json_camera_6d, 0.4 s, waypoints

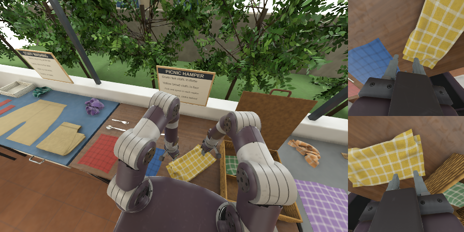R 224 252 814, -1 66 75, 87 -37 34, 41. L -14 274 790, 0 67 75, 64 57 -51, 41. Base. Head 15 48. Camera 883, 0 -67 -75
{"right": {"position": [0.224, 0.252, 0.814], "rotation": [-0.500, -0.651, 0.571, 0.866, -0.371, 0.336], "gripper": 0.041}, "left": {"position": [-0.014, 0.274, 0.790], "rotation": [0.768, -0.479, 0.424, 0.640, 0.572, -0.513], "gripper": 0.041}, "base": [0.000, 0.000, 0.000], "head": [0.262, 0.839]}

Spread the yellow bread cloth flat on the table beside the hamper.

{"right": {"position": [0.214, 0.291, 0.784], "rotation": [-0.500, -0.650, 0.573, 0.866, -0.370, 0.337], "gripper": 0.041}, "left": {"position": [0.010, 0.266, 0.803], "rotation": [0.970, -0.183, 0.162, 0.245, 0.724, -0.645], "gripper": 0.041}, "base": [0.000, 0.000, 0.000], "head": [0.261, 0.839]}
